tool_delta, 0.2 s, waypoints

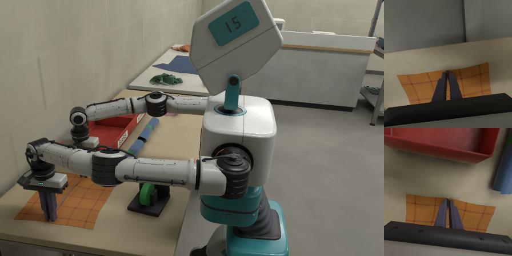R -406 756 1142, 0 100 0, 99 0 -12, 7. L -440 756 874, 0 100 0, -99 0 13, 9. Base. Camera 770, 2 42 91, 100 -5 0

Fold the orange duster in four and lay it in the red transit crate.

R500499502500499501501 L501500502500499500498 B500500500
